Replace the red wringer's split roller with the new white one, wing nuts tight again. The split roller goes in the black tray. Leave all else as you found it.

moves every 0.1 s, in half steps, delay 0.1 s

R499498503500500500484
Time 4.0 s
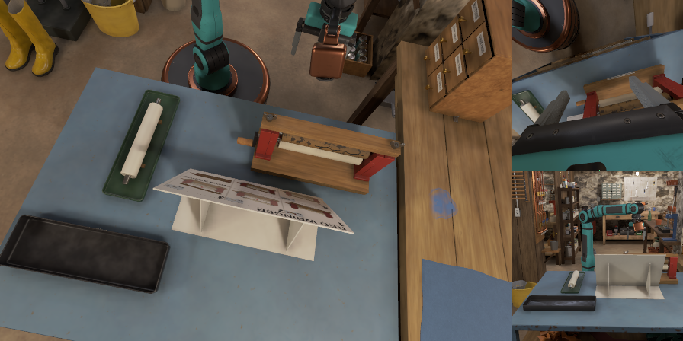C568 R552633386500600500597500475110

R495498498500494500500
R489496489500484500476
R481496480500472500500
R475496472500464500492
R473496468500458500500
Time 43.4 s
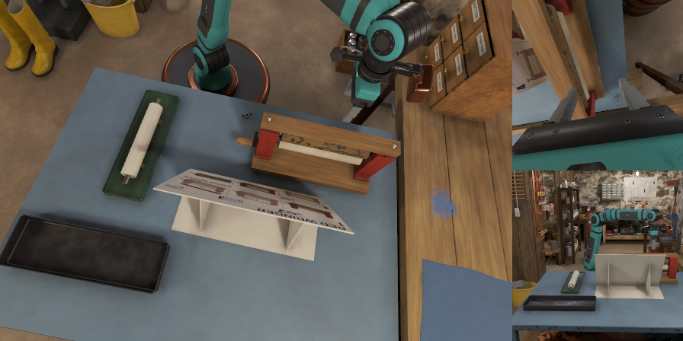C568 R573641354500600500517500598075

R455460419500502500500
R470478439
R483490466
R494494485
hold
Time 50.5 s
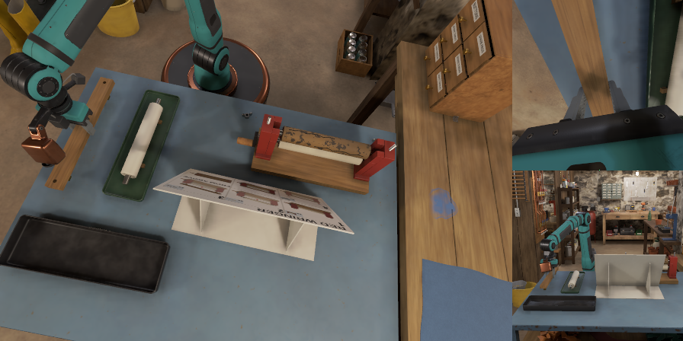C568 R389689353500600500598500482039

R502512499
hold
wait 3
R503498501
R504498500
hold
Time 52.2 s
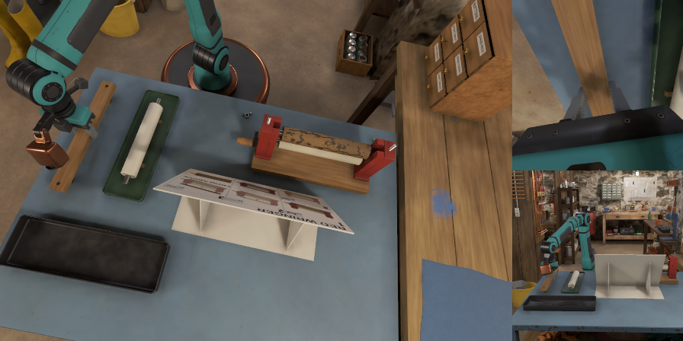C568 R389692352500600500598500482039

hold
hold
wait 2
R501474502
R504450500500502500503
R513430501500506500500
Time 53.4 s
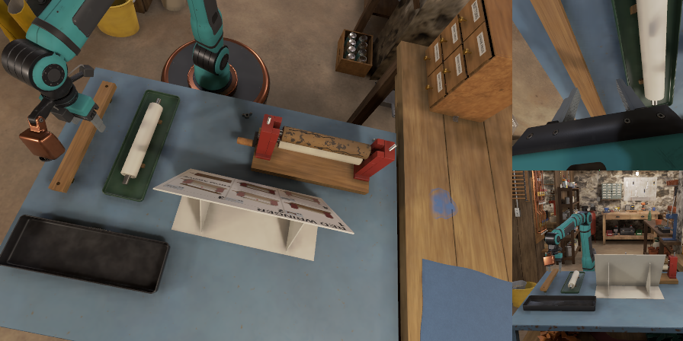C568 R400676352500600500595500470066

R625448492500532500500
R628452493500532500504
R629454493500532500500
R629456493499532498500
R629456493499532498500
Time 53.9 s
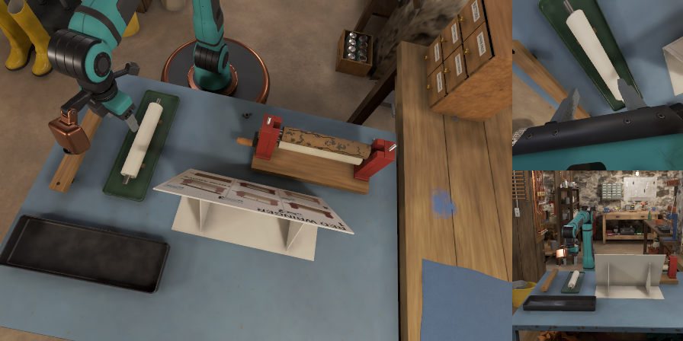C568 R428665349499600500585501447070

R628456493499532498500
R630460494501532497500
R629462493499532498504
R629462493499532498500
R629462493499532498500
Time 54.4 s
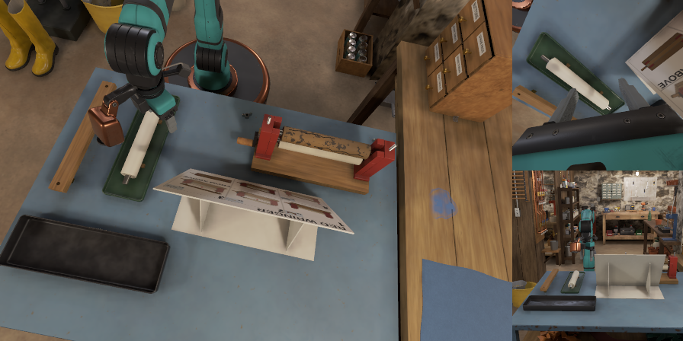C568 R456657347499600500569500428074

R632464494501532497500
R632466494502532499500
R631466492500532500500
R631466492499532498500
R631468492499532498500
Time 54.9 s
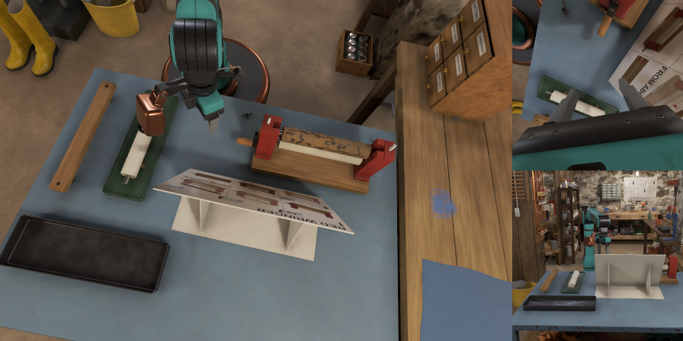C568 R485649345499600500550500413074

R631470492501532497500
R632472494501532497500
R632472494501532497500
R632476494499532498500
R633476491499532498500
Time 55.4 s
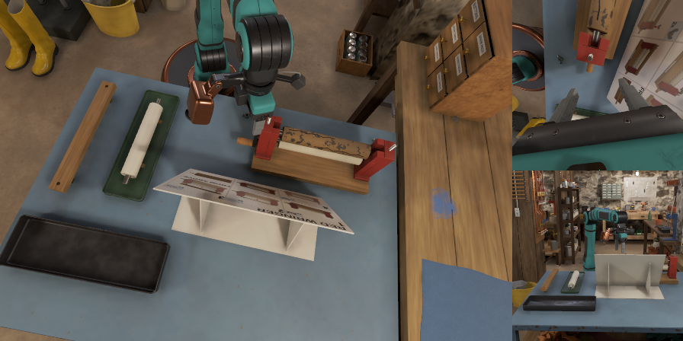C568 R514643343500600500526500404074

R633480491499532498500
R633482491501532497500
R632486494501534497500
R632492494501532497500
R629502493500532500500
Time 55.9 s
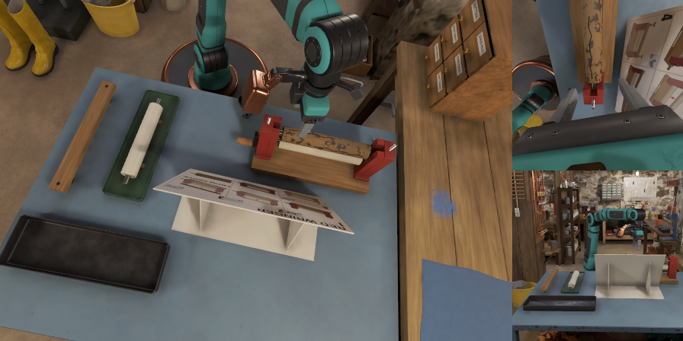C568 R543639341500600500501500400074

R621514492500530500500
R591526494499524498500
R558532497501518497500
R524522501
R509512501
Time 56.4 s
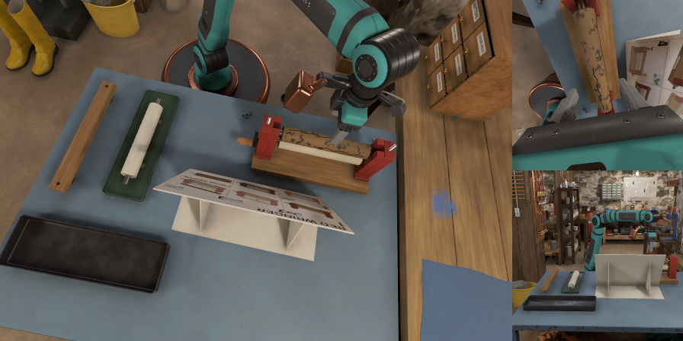C568 R564643339500600500482500402074

hold
hold
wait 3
R495496504
hold
hold
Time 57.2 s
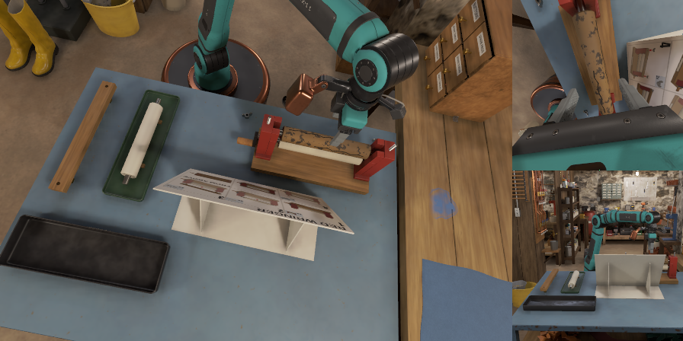C568 R565645339500600500481500402074

R497496503
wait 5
R498526501500500500490
R498556501
R498580501
R497582503
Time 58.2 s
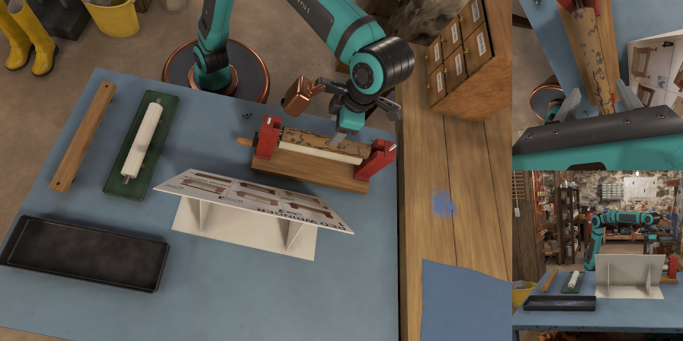C568 R565649339500600501481501402064

R498572505
R497558503
R499534503
hold
R499500503
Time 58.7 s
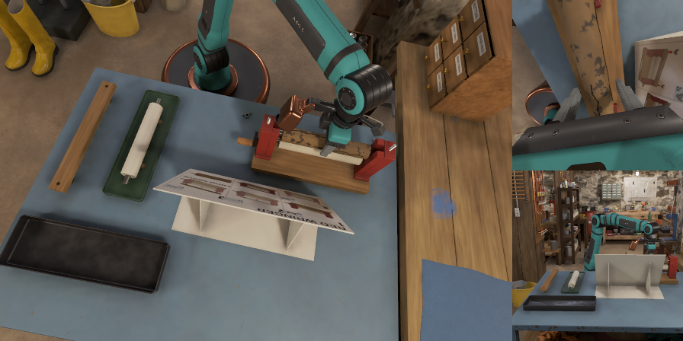C568 R564664339500600501481501402064

R499496503498500501460
R499498503498500501460
R499498503500500500460
R499498503500500500460
R499496503500500500490
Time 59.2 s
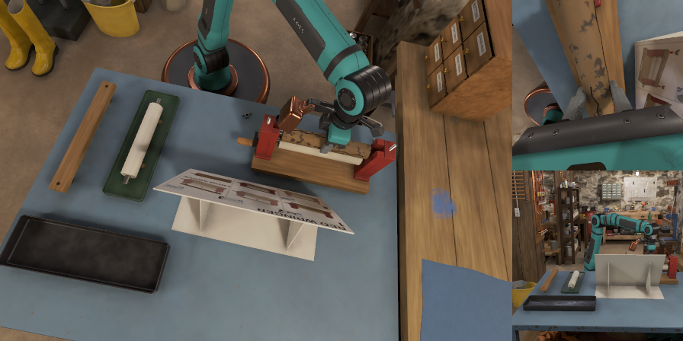C568 R565664339500600500481500402043

R499496503499500498490
R499496503500500500490
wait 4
R498472501
R498448501
R499424503
R497414503
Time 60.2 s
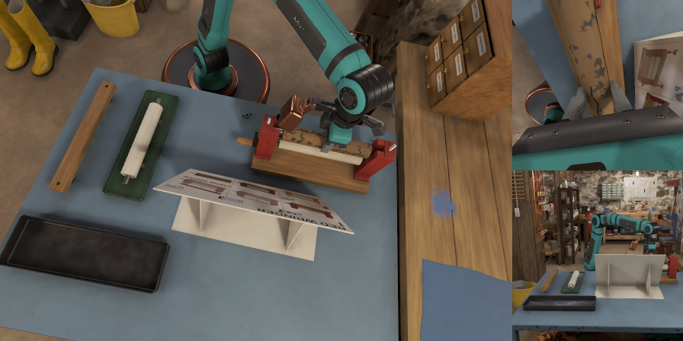C568 R565662339500600501482500402043

R495400498
R489390489
R475382472
R460386456
R442396440499500498500
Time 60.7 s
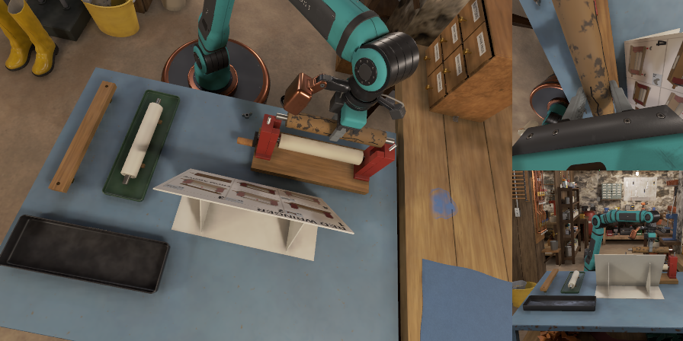C568 R563641337499600500481500402043

R429410430
R418428424
R410442421
R403454420
R398464419
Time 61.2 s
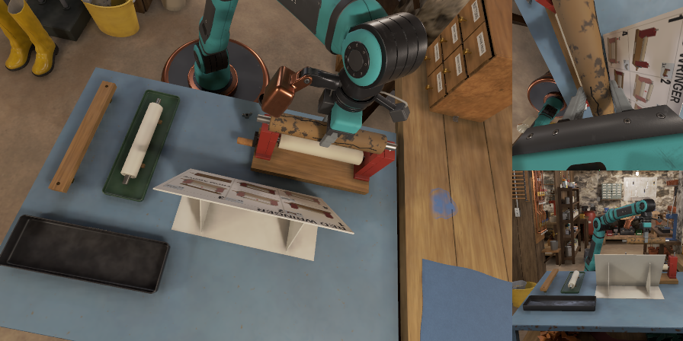C568 R548623322500600500482500402043

R395472421
R393480422
R390488425
R387492429
R384498432
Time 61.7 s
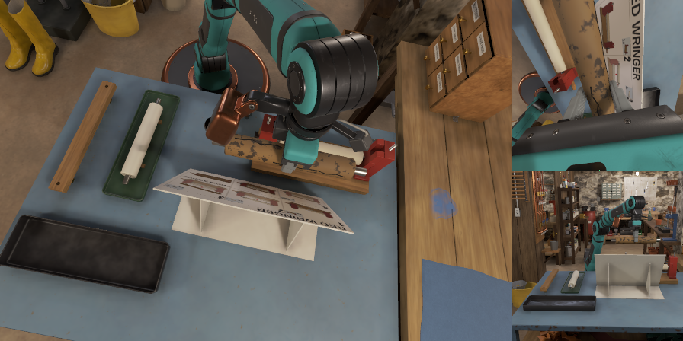C568 R525617304500600500482500402043

R383502435
R381508435
R381512440
R380516443
R380520447
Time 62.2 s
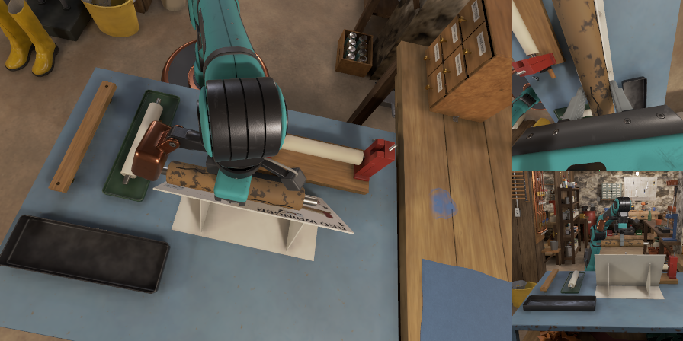C568 R499619289500600500482500402043

R378522450
R377526452
R377530457
R378534459500498500500
R378538463
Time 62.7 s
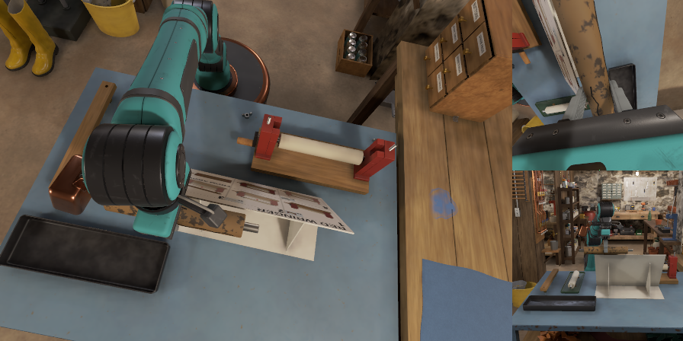C568 R472626277500600500482500402043

R378540465
R379544471
R380548473
R382552479
R383558480
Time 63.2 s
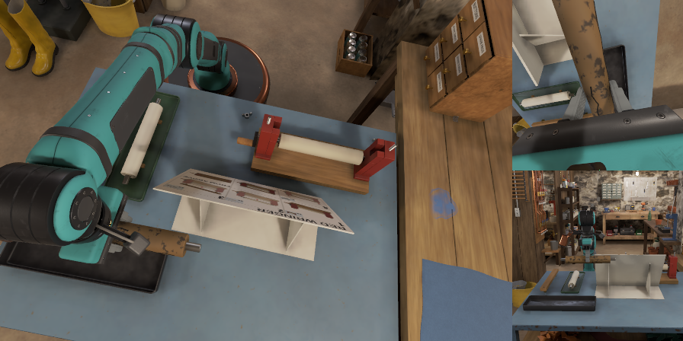C568 R446636269501600500483501402043

R386566483
R391570488
R397578492
R406586494
R420594497499500503500
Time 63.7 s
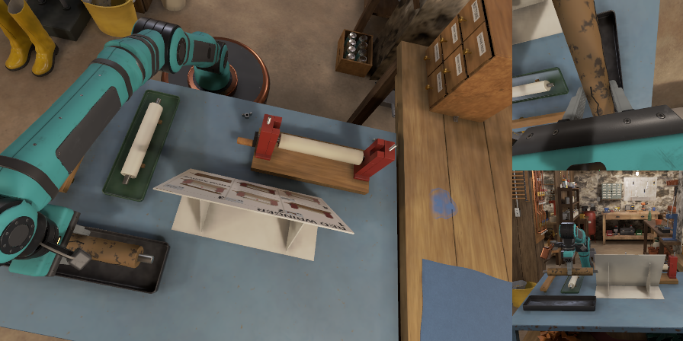C568 R421652265501600500483501401043

R436596499
R460584502
R480564504
R495534504
hold
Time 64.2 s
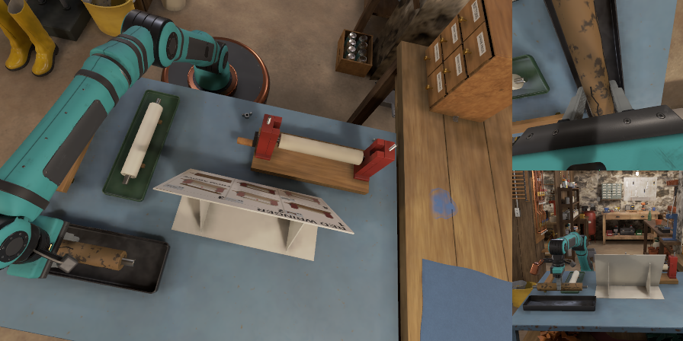C568 R407672265500600500483500401043

R501498502
hold
hold
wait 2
R505494502
hold
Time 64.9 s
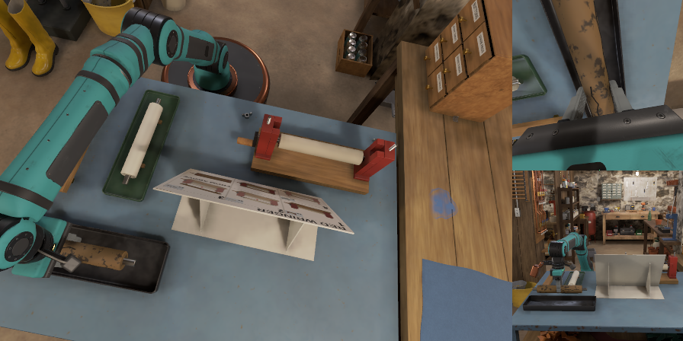C568 R407674265500600500483500401043

hold
hold
hold
R502516504
R502538504
R502554504
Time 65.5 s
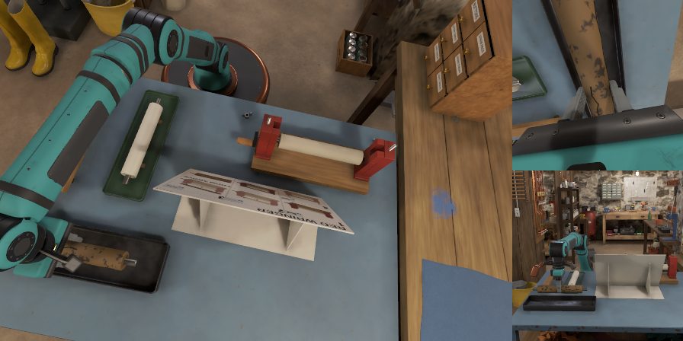C568 R408675265500600500483500401043

R502556504
R502554504
R502554504
R501546502
R501536502
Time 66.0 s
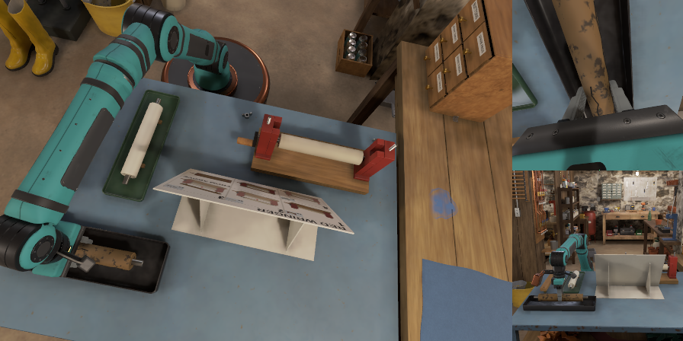C568 R408689265500600500483500401043

R501518502
hold
hold
R501498502500498500517
hold
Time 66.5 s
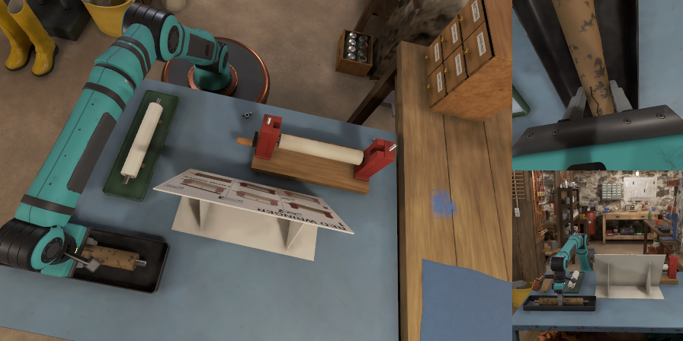C568 R408694265500600500483500401043

hold
hold
hold
hold
R499474503
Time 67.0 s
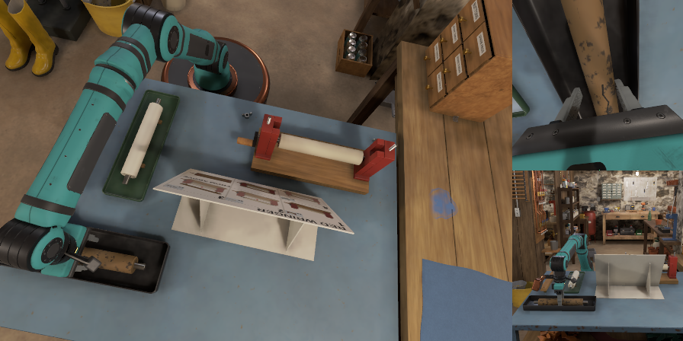C568 R408694265500600500484500401060

R499450503
R500430504
R504430509500496500506
R507438527500486500500
R514450553500474500504
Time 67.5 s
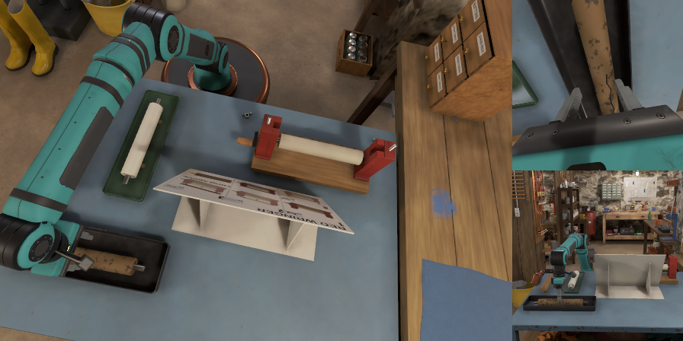C568 R408685266500600500484500401066

R519462581500464500500
R525472598500458500500
R526480606500456500500
R527486608500456500505
R527490610500456500500
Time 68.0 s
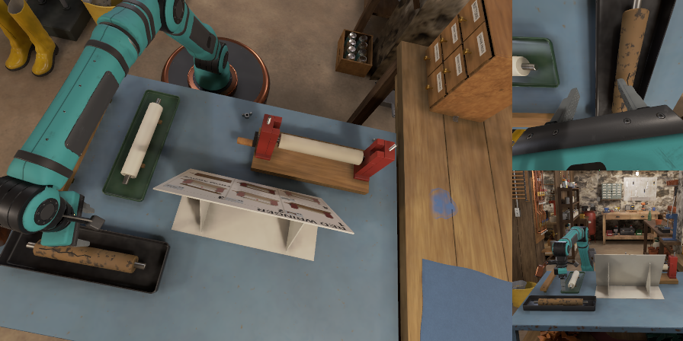C568 R412677282500600500510500401070

R527492610500456500503
R527492610500456500500
R527494610500456500500
R527496610500456500500
R527498610500456500500
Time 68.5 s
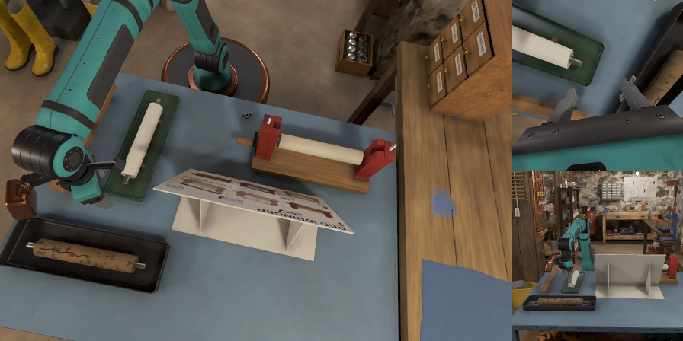C568 R418676306500600500543500410078

R527498610500456500500
R527498610500456500500
R527498610502456499500
R527500610502456499500
R527500610500456500500
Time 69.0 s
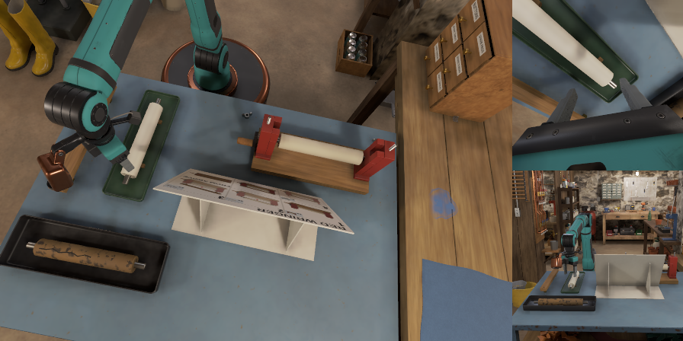C568 R424676330500600500571500429078

R527502610500456500500
R527500610500456500500
R527502608500456500500
R526502606500456500500
R524504603500460500500
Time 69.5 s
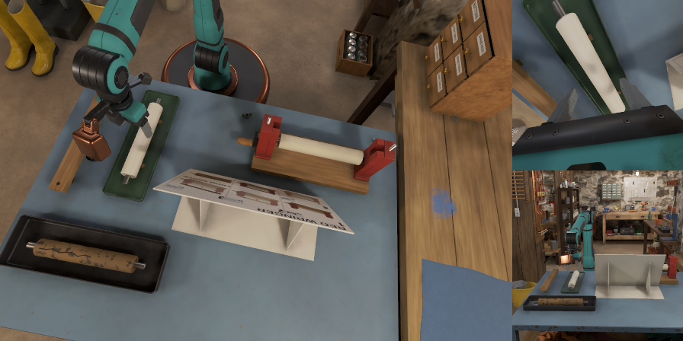C568 R430677353500600500590500457078

R521502585502466499500
R515502561502476499500
R508500534502486499500
hold
hold
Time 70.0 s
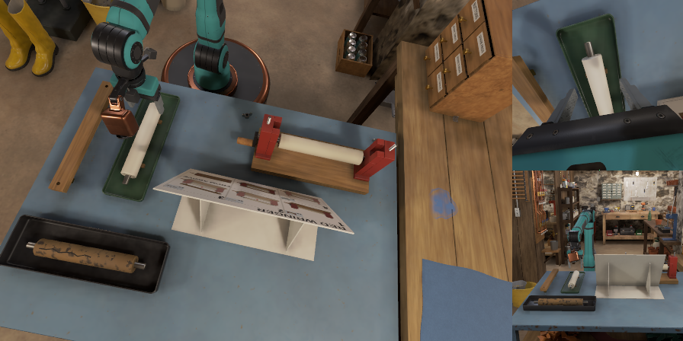C568 R435678370500600500598500480078

R501498502
hold
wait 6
R493506475498500501493
R487516445498500501492
R482532412500500500500
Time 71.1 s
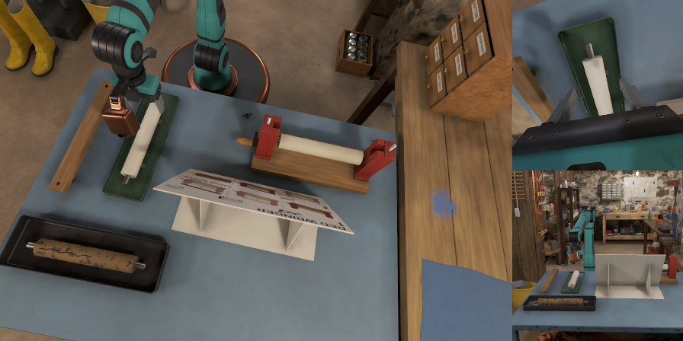C568 R435678370500600500598500481071

R480542402
R483552420
R490554450
R495552478
R499544494
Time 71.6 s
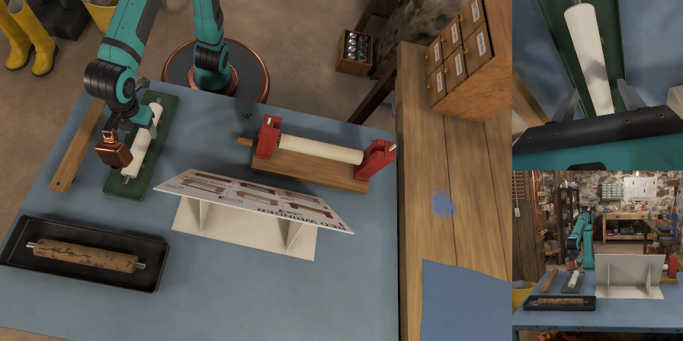C568 R430688352500600501598500480070

R500530500
hold
hold
R501498502500500500460
R501498502500500500460
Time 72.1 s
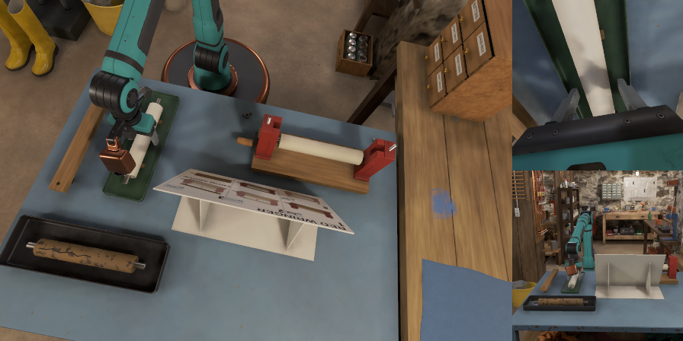C568 R430694351500600500598500481070

R501498502500500500460
R501496502500500500460
R501496502500500500490
R501496502500500500490
R501496502500500500490
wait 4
R501472502
R501448502
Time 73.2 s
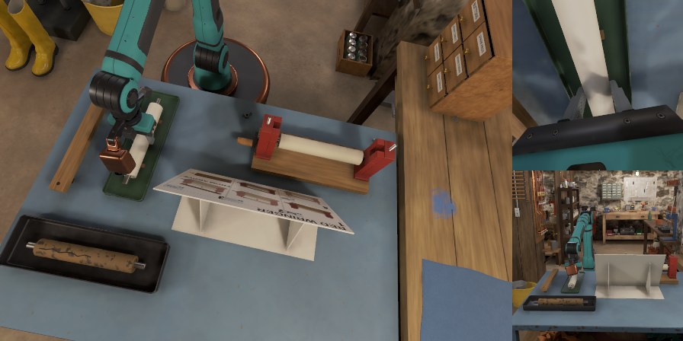C568 R430694351500600500598500481043

R509424507498492501500
R523412512498484501500
R549408523498474501500
R573408530500466500500
R595416534500460500500
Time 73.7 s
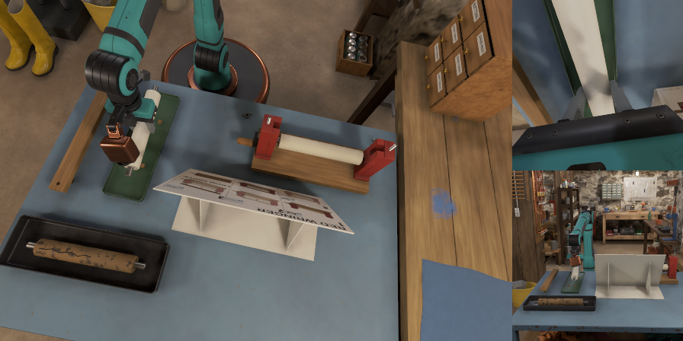C568 R435678353500600500600500491043

R605420531500458500500
R609426527499456498500
R612428524501456497500
R616432518501456497500
R618432511500458500500
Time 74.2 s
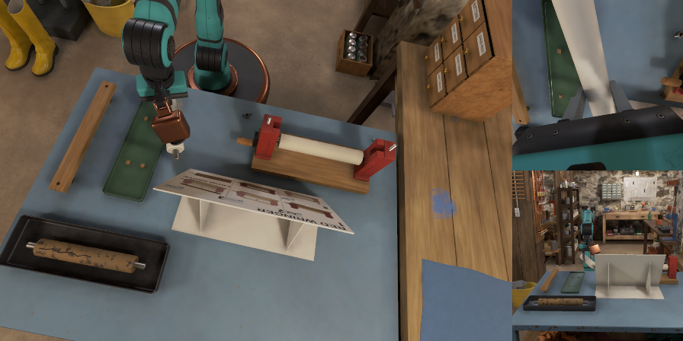C568 R459662359500600500597500524043

R620436505500458500500
R619438499499458498500
R621440494501456497500
R621442488501456497500
R622444481499458498500
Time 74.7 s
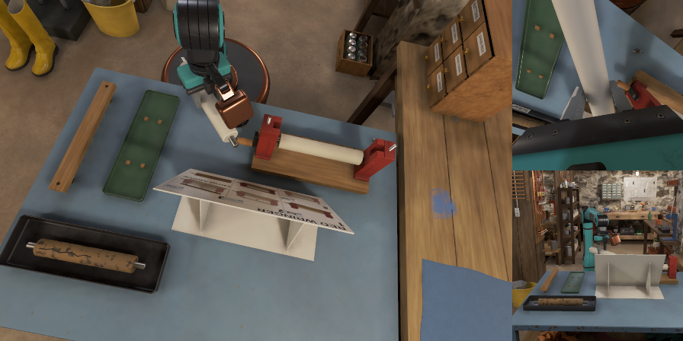C568 R485649359499600500584500555043

R622446474499458498500
R621448468499458498500
R620452460500456500500
R617458454500456500500
R617462448500456500500
